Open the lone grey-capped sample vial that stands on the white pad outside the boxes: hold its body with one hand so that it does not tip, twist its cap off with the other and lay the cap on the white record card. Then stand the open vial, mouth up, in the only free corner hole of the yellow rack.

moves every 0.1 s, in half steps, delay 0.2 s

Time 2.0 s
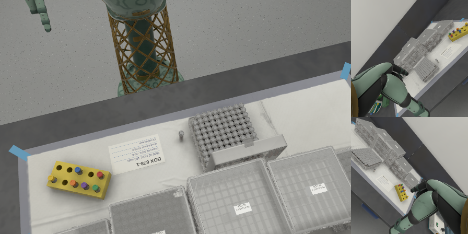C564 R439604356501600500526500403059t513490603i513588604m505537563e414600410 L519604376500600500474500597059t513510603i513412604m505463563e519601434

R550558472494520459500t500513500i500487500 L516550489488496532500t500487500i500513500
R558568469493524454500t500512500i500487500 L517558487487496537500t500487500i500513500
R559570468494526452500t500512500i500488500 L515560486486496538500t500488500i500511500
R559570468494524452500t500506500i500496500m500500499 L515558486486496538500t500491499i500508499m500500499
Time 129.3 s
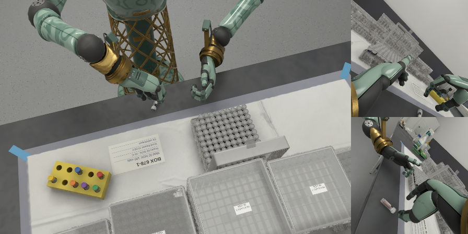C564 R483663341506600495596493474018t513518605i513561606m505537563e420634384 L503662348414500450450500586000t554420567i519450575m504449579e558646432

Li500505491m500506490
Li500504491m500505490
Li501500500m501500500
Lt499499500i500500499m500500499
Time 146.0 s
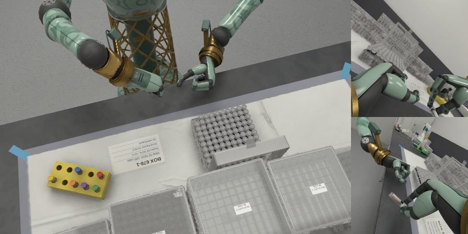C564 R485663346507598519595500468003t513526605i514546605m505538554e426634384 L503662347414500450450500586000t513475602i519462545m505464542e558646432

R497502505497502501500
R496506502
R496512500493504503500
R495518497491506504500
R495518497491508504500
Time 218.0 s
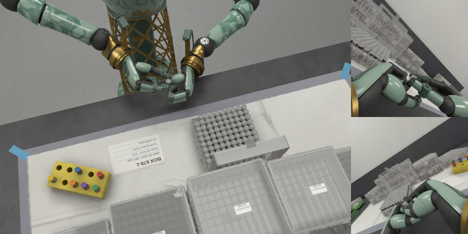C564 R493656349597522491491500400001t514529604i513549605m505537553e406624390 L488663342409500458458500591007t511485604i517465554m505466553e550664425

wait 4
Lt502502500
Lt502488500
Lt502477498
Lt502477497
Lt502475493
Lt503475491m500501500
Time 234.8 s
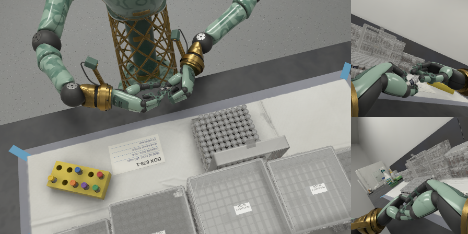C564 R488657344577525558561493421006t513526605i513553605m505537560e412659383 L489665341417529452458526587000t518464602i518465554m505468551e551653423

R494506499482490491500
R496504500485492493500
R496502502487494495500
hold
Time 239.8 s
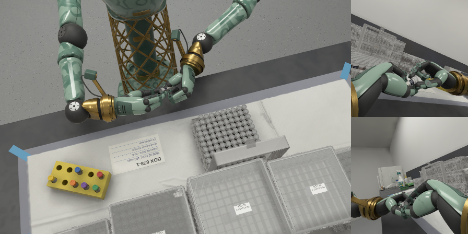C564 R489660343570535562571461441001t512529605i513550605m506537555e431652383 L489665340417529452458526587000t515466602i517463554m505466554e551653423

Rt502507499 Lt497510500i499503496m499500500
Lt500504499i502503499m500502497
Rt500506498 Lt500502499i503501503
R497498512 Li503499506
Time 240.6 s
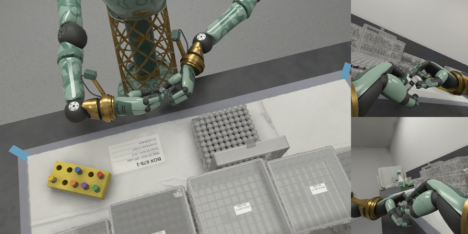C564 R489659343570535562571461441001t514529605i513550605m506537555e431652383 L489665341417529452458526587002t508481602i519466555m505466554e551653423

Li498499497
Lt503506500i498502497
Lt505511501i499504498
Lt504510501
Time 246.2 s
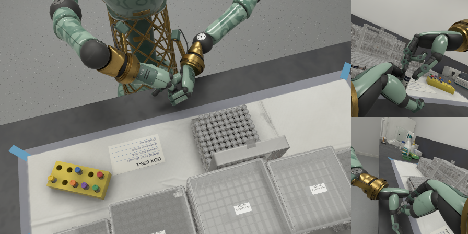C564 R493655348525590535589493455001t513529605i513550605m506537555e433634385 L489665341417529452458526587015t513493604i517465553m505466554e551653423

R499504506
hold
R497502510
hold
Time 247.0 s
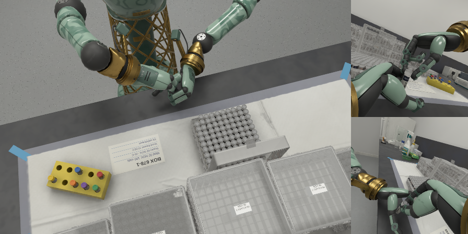C564 R494655347525590535589493455001t513529605i513550605m506537555e435634386 L489665341417529452458526587015t513493604i517465553m505466554e551653423

Lt500505500
Lt500492500
Lt500477500
Lt500473499
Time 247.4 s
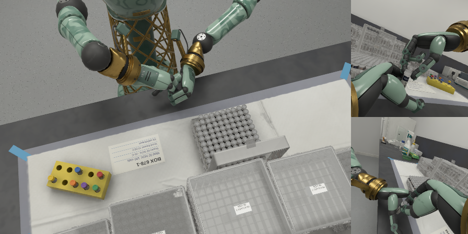C564 R494655347524590536589494455001t513529605i513550605m506537555e436634386 L489665341417529452458526587017t513495604i517465553m505466554e551653423

Lt501473496
Ri501494498 Lt501474493i501500501
Rt500505499i500498500 Lt505475492i501501501m500500499
Lt504476490i501502501m500502499
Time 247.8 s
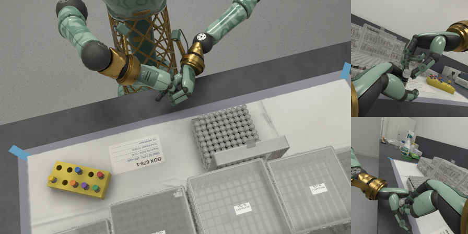C564 R494655347524590536589494455000t513533604i514546604m506537555e436634386 L489665341417529452458526587000t513470603i517464553m505466554e551653423

Lt503476489i500504500m500503497
Ri500498500 Lt499476488i500506499m500505496
Rt500502499i500498499 Lt497476487i499506497m500506497
Rt500503499i501496499 Lt498497499i499503499m501500501
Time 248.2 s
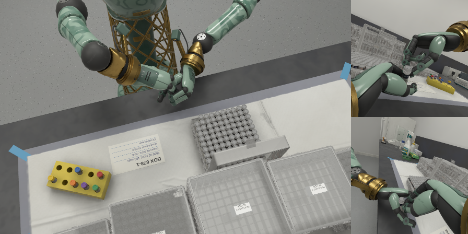C564 R494655347524590536589494455000t513535603i514546604m506537555e436634386 L489665341417529452458526587000t518459600i518462554m504465553e551653423

Rt500501501i500498501m500500507 Lt503495497i498506497m501497504
Ri500499501 Lt507496497i497506497m501495504
Ri500497500 Li497506497m501495504
Rt500502499i500496498 Lt505489494i497506497m501497503
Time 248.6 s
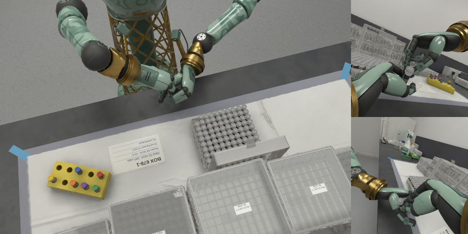C564 R494655347524590536589494455000t513535604i514546606m506536558e436634386 L489665341417529452458526587000t517459600i518463554m504466554e551653423

Rt501507497i502491497m500500499 L496500502t504486492i499506497m500501500
Rt501506498m500500497 Lt504484491i501507497m499503498
Ri501493498
Rm500500497
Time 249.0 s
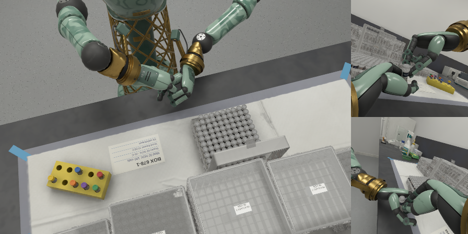C564 R494655347524590536589494455000t513536604i514545605m506537561e436634386 L489666341417529452458526587000t524458597i516464553m505464556e551653423

Ri501493497m500500497 Li501500502m500501499
hold
Rm500500498 Li502500503
Rt500507497i501492497 Lt498489495i501503502
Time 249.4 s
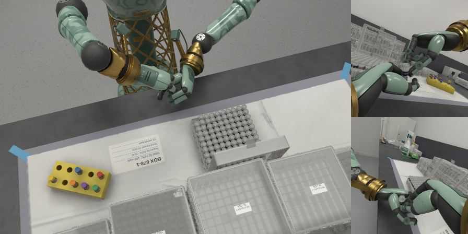C564 R494655347524590536589494455000t513536604i514544605m506537557e436634386 L489666341417529452458526587000t527455595i517463553m504466554e551653423

Rt501508497i501491497m500500499 Lt498491495i501505500
Ri501490497 Lt497491495i499506498
R495502509500502500500m500500499
R493500508503508495500t501502499i501497498m500500501
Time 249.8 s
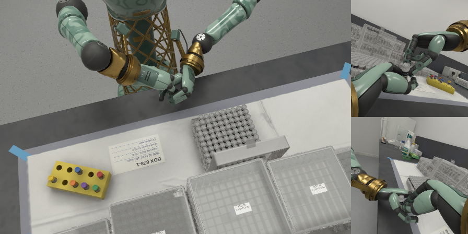C564 R494655347524590536589494455000t513536604i514544605m506537556e436634386 L489666341417529452458526587000t526453595i519462554m504466554e551653423

R491496507503516490500t500491500i499508500m500500505
R489496507505524487500t500485501i499516501m500499506e432524485
R490498508506530483500i499514500m500500503
R494496510508532479500m500500502
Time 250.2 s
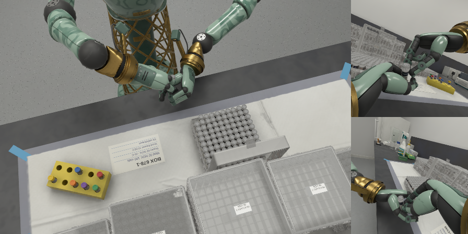C564 R493655347531588535584491447000t513532604i514547605m506537558e429635384 L489665341417529452458526587000t525453594i518462554m504466554e551653423

R497496512510532480500t500496500m500500502
R499498513509532482500
R501500514508530484500
R504500516508528484500
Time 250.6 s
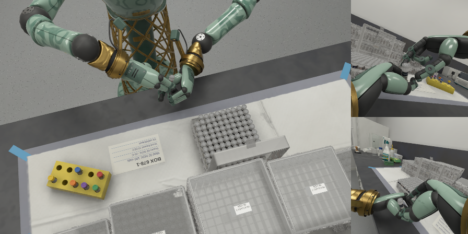C564 R493654348552580530567484428014t513521605i513559605m506536562e413638383 L488665341417529452458526587000t525453594i518462554m504466554e551653423

R507498516508526484500
R506500513505520487500
R505502510504512493500
R504500509502506497500
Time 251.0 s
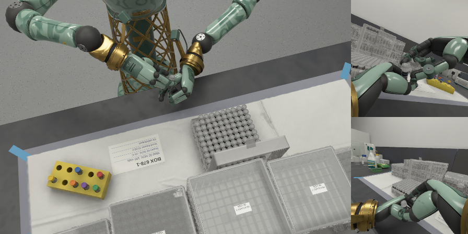C564 R494653350566572522549481415014t513520605i513559605m506536562e405637385 L488666341417529452458526587000t525453594i518462554m504466554e551653423

R501500505
hold
hold
hold
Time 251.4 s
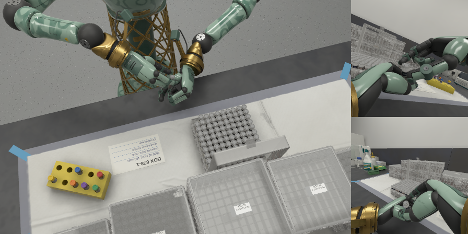C564 R495653351569570520545481413014t513520605i513559605m506536562e404635386 L489666340417529452458526587000t525453594i518462554m504466554e551653423

hold
R501500503
R504498500
hold
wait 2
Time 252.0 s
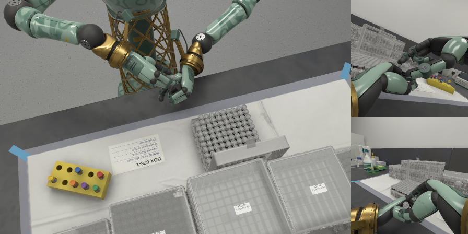C564 R496653350569570520545481413014t513520605i513559605m506536562e405635386 L488666341417529452458526587000t525453594i518462554m504466554e551653423

R498500503t500503500i500496500
R496500502t500506499i500497500
Rt500503500i500498500
Rt500504499i500498499
Rt501507498i501494498m500500498
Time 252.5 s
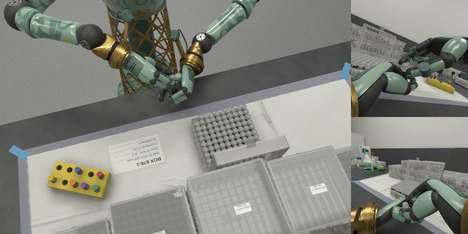C564 R495653350569570520545481413010t513524604i513556605m506536562e405635386 L489666341417529452458526587000t525453594i518462554m504466554e551653423

Rt500501500i500499500m499500500
Rt500500501
Rt499496501i499500501
hold
Ri500497500
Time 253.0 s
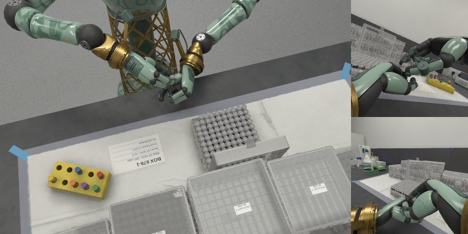C564 R495653350569570520545481413006t513527604i513554605m505536562e405635386 L489666340417529452458526587000t525453594i518462554m504466554e551653423

Rt500499500i500496500
hold
Ri500496500
Ri500496500
Rt500502500i500499500
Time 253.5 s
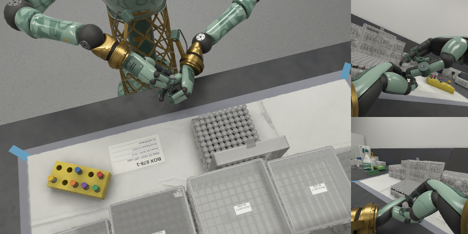C564 R495653350569570520545481413007t512524604i513551605m505536562e405635386 L489666341417529452458526587000t525453594i518462554m504466554e551653423

Rt501506499i501496499m500500499
Rt501510498i501493497m501500497
Ri501492497
Rt500509498i501491497m500500497
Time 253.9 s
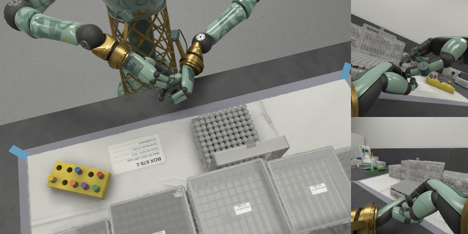C564 R495653350569570520545481413004t513526604i513549605m505536562e405635386 L488666341417529452458526587000t525453594i518462554m504466554e551653423

Rm500500497
hold
Rm500500497
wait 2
R501502503502492504500m500500498
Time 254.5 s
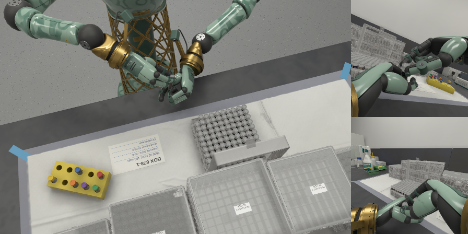C564 R495653350569570520545481413002t513528604i513548605m505536556e405635386 L489666341418529452458526587000t525453594i518462554m504466554e551653423

R502500501503484507500
R501500503502488504500
Rt501508497m500501498
R500500504
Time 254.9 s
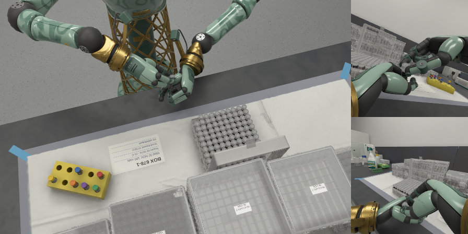C564 R495653350565571526551484416002t513528604i513548605m505537554e406637385 L489666340417529452458526587000t525453594i518462554m504466554e551653423

hold
R500500504500498500500
R501500503502490504500
R502500501503484507500
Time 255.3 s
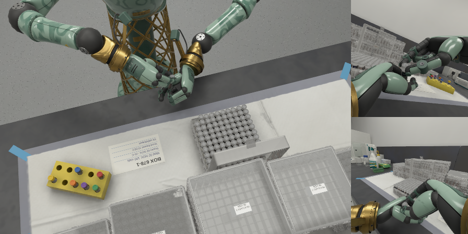C564 R495653350565571526552484416002t513528604i513548605m505538553e407637385 L488666341417529452458526587000t525453594i518462554m504466554e551653423

R501500503502488504500
hold
hold
hold
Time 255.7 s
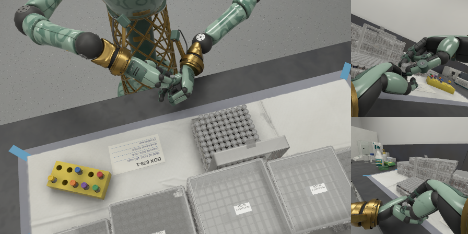C564 R496653350560572533559487421002t513528604i513548605m505538553e410638384 L489666340417529452458526587000t525453594i518462554m504466554e551653423

hold
R500500500502492504500
R502500501503484507500
R502502504502488504500
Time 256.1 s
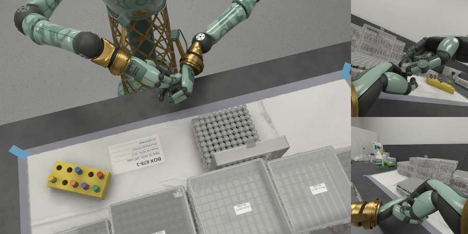C564 R495653350560573534560487421002t513528604i513548605m505538553e410638384 L488665341418529452458526587000t525453594i518462554m504466554e551653423

hold
hold
hold
R498500503
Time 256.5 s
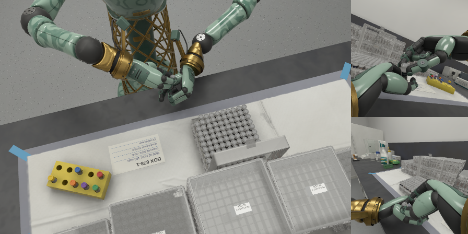C564 R496653350556573539565490425002t513528604i513548605m505538553e414639383 L489666340417529452458526587000t525453594i518462554m504466554e551653423

hold
Rt500512496i502488495
Ri502487495
Rt500513496
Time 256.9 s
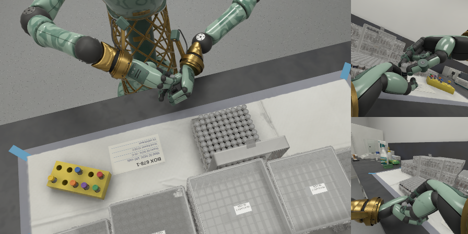C564 R496653350556573539565490425002t513528604i513548605m505538553e414639383 L489666341417529452458526587000t525453594i518462554m504466554e551653423

Rt501511497i502489496
Rt500507498i501494498
Rt501505499i501495499
Rm500500501
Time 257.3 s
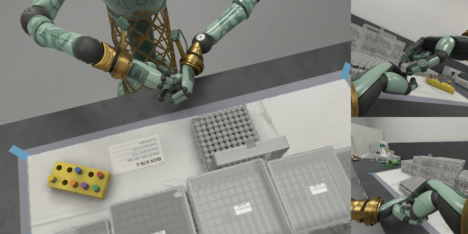C564 R496653350556573539565490425002t513528604i513547605m505538553e414639383 L489666341417529452458526587000t525453594i518462554m504466554e551653423

Ri501494498 Lt489515505
Lt489518504i499506498
Lt490525507i499506497
Lt494532506i499505498
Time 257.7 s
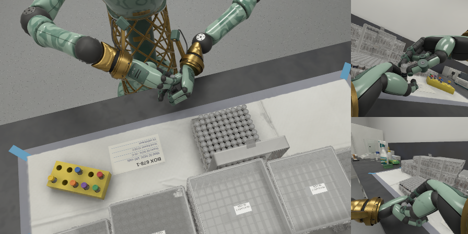C564 R496653350556573539565490425003t513527604i514548605m505537553e414639383 L489665340417529452458526587000t521460597i518464553m504466554e551653423

Lt497531503i500502500
Lt496522501i500497503
Lt495505499i501494503
Lt495493499i501494502
